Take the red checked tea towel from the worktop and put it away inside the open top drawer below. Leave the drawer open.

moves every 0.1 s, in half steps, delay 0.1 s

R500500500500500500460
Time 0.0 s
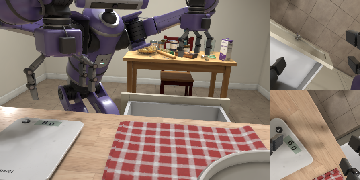C520 R458555390500600500578500563128e387507435 L563545488500600500577500563128e591498566

R514500496500504500460 L500500502
R537500488500512500460 L501500508
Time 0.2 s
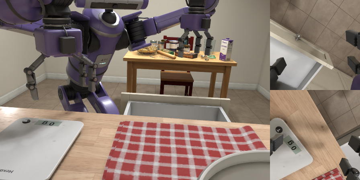C520 R458554390500600500578500563128e387507435 L563545488500600500577500563128e591498566

R562500480500520500500 L502500512
R579500476500526500500 L502500516
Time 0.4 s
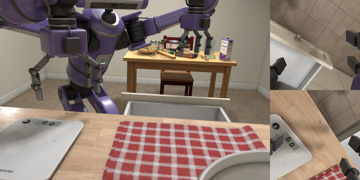C520 R463554389500600501581499558128e391506434 L563545489500600500577500563128e591498567

R591500472498530500460 L503500520
R600500468498532500500 L503500522
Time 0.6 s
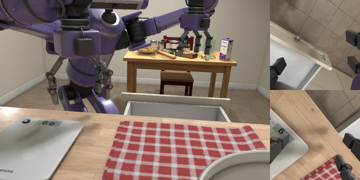C520 R472554386500600501587500549101e399506430 L563545491500600500577500563128e591498568

R606500468498532500500e605492474 L501500522
R608502467498534500500e610492481 L501502522
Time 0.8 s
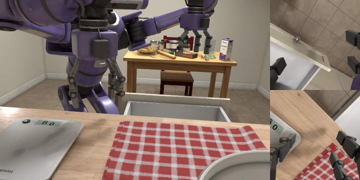C520 R480554383500600501591500541087e409506426 L563545493500600500577500563128e592498571

R606500468498534498500e613496487 L501502522
R606504468498534498500 L503500522
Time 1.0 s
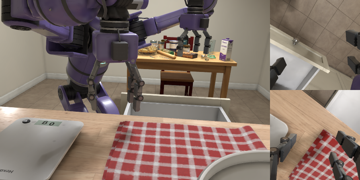C520 R492555380499600501596500529084e422505424 L563545495500600500577500563128e592499573

R604510466498534498500 L501498520
R602520468498534498500 L501500520
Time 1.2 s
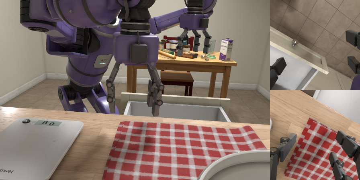C520 R506555375500600501599500513084e435505423 L564545498500600500577500563128e592499576

R591526472498530500500 L503500518
R575526476498526500500 L502500516
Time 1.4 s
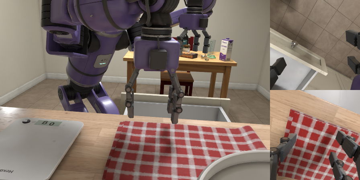C520 R517558372500600501600500500084e449507424 L564545500500600500577500564128e592499578

R557522479496516499500 L502500514
R540516484496506499500 L500500510
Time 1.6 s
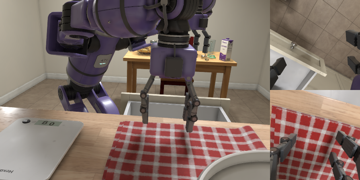C520 R524560370500600501600501491084e462510426 L564545502500600500577500563128e591500580

R523510490
L500500502
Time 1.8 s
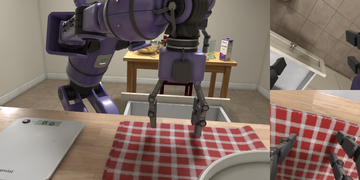C520 R528562368500600500599500490084e471512429 L564545503500600500577500563128e591500581

hold
R500500498500500500500
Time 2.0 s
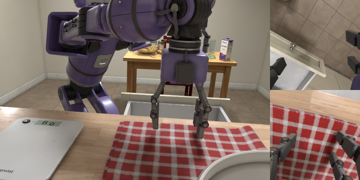C520 R529562368500600500600500490084e473513430 L564545503500600500577500563128e591500581

hold
hold
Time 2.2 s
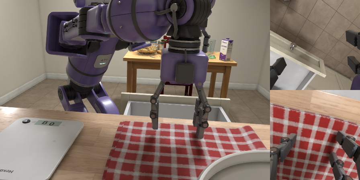C520 R529562368500600500599500490084e474513430 L564545503500600500577500563128e591500581

hold
R498502500
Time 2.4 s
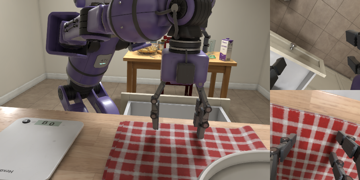C520 R529562368500600500600500490084e474513431 L564545503500600500577500563128e591500581

R500506500
R500510500
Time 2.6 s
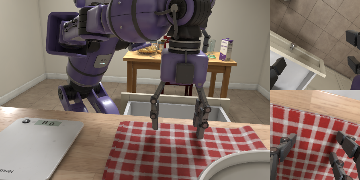C520 R529562368500600500599500490084e473513430 L564545503500600500577500563128e591500581

R500512500
R500512500
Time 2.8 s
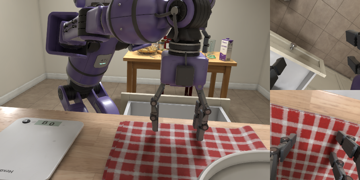C520 R529564368500600500600500490084e473514430 L564545503500600500577500563128e591500581

R500510500
R500510500
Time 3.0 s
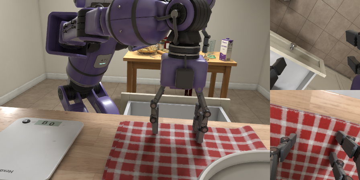C520 R529565368500600500600500490084e472514430 L564545503500600500577500563128e591500581

R500512500
R500512500
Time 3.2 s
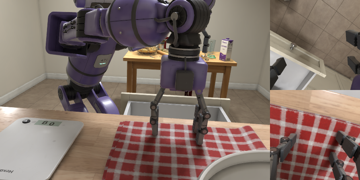C520 R529566368500600500600500490084e472515429 L564545503500600500577500563128e591500581

R500512500
R500516500
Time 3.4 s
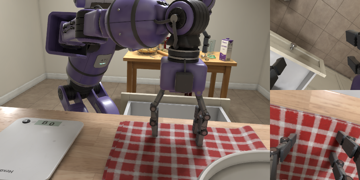C520 R529567368500600500599500490085e471515429 L564545503500600500577500563128e591500581

R500500500
hold
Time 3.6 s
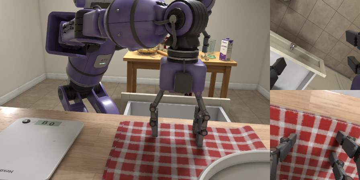C520 R529567368501600500599499490085e471515429 L564545503500600500577500563128e591500581

hold
R500502500
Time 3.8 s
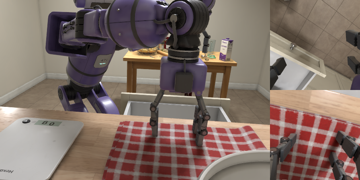C520 R529567368500600500599500490085e471515429 L564545503500600500577500563128e591500581

hold
hold
hold
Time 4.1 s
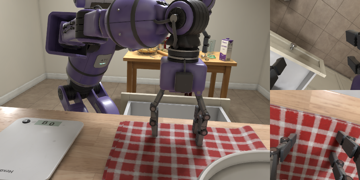C520 R529567368500600500599500490085e471515429 L564545503500600500577500563128e591500581

R500504500
R500506500500500500490
R500506500
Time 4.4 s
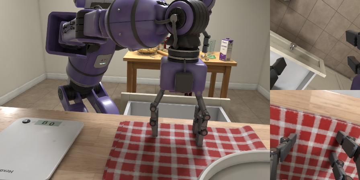C520 R529567368500600500599500490085e471515429 L564545503500600500577500563128e591500581

R500508502500500502490
R501508504
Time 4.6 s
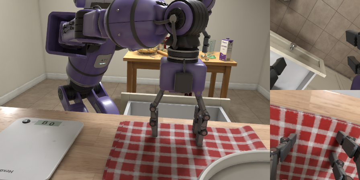C520 R529567368501600500599499490084e471515429 L564545503500600500577500563128e591500581

R501510504498500502490
R500510502500500502490
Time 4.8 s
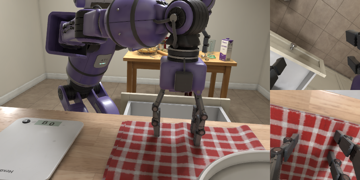C520 R529566368501600500599499490075e471515429 L564545503500600500577500563128e591500581

R501510504500500502490
hold
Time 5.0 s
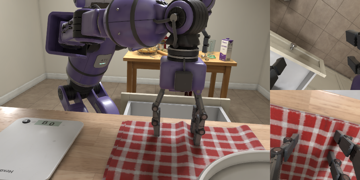C520 R529566369501600500599499490075e470515428 L564545503500600500577500563128e591500581

R501510504
R499510504500498502490
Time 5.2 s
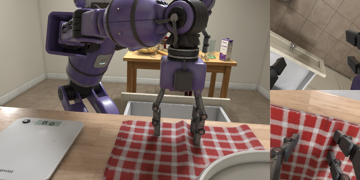C520 R529566369501600500599499489071e469515428 L564545503500600500577500563128e591500581

R498512502500498502490
R501512504500500502490
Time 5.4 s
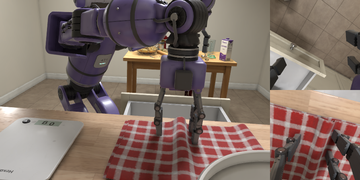C520 R529566369501600500599499490066e469515428 L564545503500600500577500563128e591500581

R501512504500500502490
R500512502500500502490
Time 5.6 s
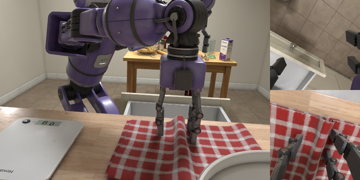C520 R529566370501600500599499490059e468514428 L564545503500600500577500563128e591500581

R498512502500500502490
R498512502498500502490
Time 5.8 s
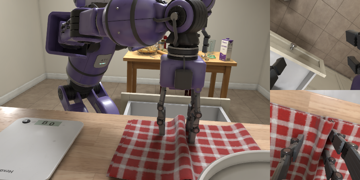C520 R529566370501600500599499490052e468514428 L564545503500600500577500563128e591500581

R498512502498500502490
R498512502500500502490
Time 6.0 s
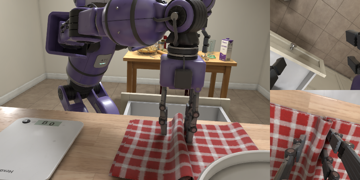C520 R529566371501600500599499490039e467514427 L564545503500600500577500563128e591500581

R500512502500500502490
R500510502500498502490
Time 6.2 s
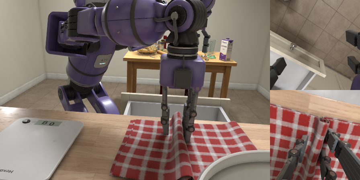C520 R529566371501600500599499489030e466514427 L564545503500600500577500563128e591500581

R498510500500498502490
R498510498500500502490
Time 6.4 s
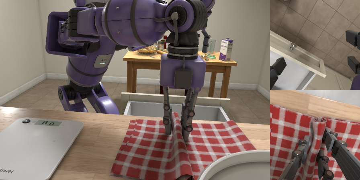C520 R529566371501600500599499490021e466514427 L564545503500600500577500563128e591500581

R498510498500500502491
R498508498498500502493
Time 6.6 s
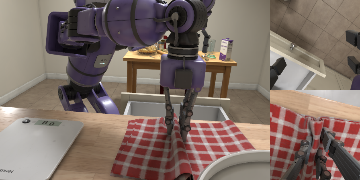C520 R529566371501600500599499490015e467514427 L564545503500600500577500563128e591500581

R498508498498500502494
R498508498500500502494
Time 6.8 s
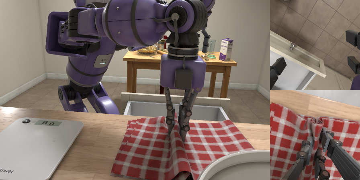C520 R529566371501600500600499490011e467514427 L564545503500600500577500563128e591500581

hold
hold
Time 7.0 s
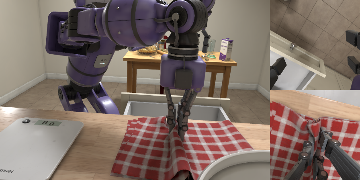C520 R529566371500600500600500490006e467514427 L564545503500600500577500563128e591500581

hold
R501490504500500500490
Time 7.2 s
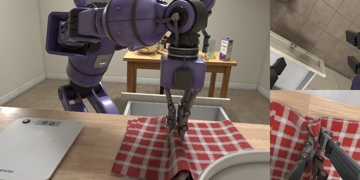C520 R529566371500600500600500490006e467514427 L564545503500600500577500563128e591500581

R503470510
R506446515
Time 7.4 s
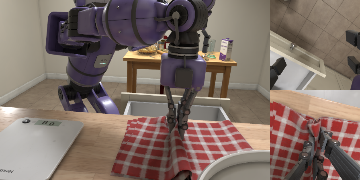C520 R529565372500600500600500490005e467514427 L564545503500600500577500563128e591500581

R510428525
R514416536
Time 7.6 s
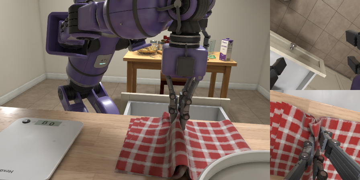C520 R530558374501600500600499490005e467511428 L564545503500600500577500563128e591500581

R519414546
R523418557e505454517
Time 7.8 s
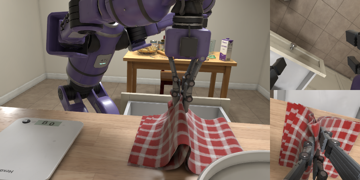C520 R532549378501600500600499490005e467507429 L564545503500600500577500563128e591500581

R527424569e503454518
R528430575e501458518
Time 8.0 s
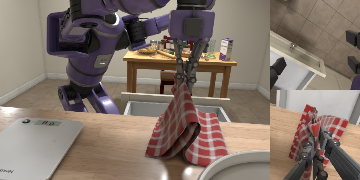C520 R535540385500600500600500490005e468502431 L564545503500600500577500563128e591500581

R531440580500500502500
R533454586
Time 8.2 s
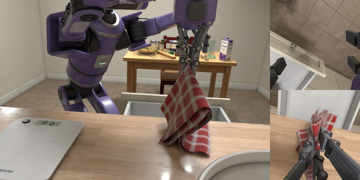C520 R538533393500600500600500490005e468497433 L564545503500600500577500563128e591500581

R538468591
R539482595
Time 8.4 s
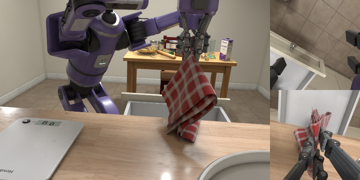C520 R542528403500600499600500490005e469494434 L564545503500600500577500563128e591500581

R537496597
R537504596e508490511
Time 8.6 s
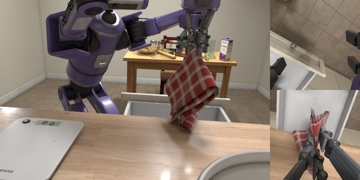C520 R545527411499600499600501490005e470493436 L564545503500600500577500563128e591500581

R536508592
R532508580
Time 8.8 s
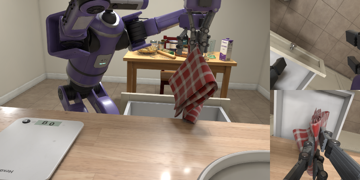C520 R550527424499600499600501490005e471492437 L564545503500600500577500563128e591500581

R526508565
R519506548
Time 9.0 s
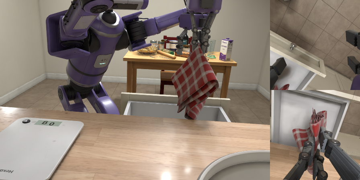C520 R553528432499600499600501490005e473491438 L564545503500600500577500563128e591500581

R513504532500502500500
R507502517
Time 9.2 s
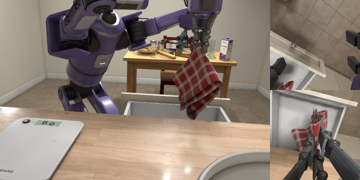C520 R555529437499600500599501490005e475491439 L564545503500600500577500563128e591500581

hold
hold
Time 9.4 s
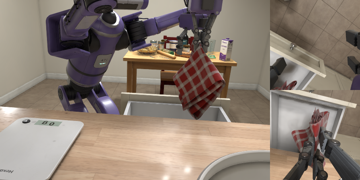C520 R556529438499600499599501489005e476491439 L564545503500600500577500563128e591500581

hold
hold
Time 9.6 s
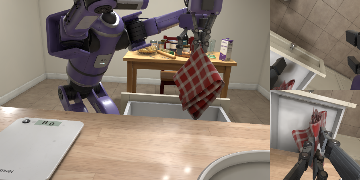C520 R556529438499600500599501489005e476491439 L564545503500600500577500563128e591500581

hold
hold
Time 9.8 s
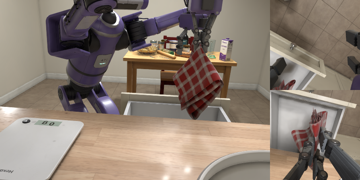C520 R556529438499600500599501489005e476491439 L564545503500600500577500563128e591500581

R500522500
R500548500
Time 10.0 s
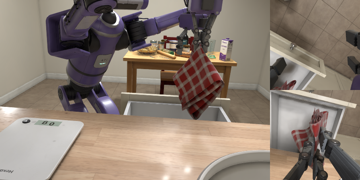C520 R556529438499600500599500489005e476491439 L564545503500600500577500563128e591500581

R500570498e485528480
R500582498e485528480
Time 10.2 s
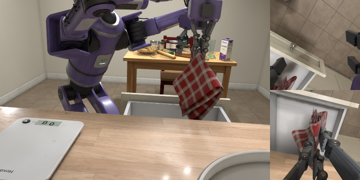C520 R556534438499600499599501489005e475494438 L564545503500600500577500563128e591500581

R500596500500500498500
R500604502499498494500
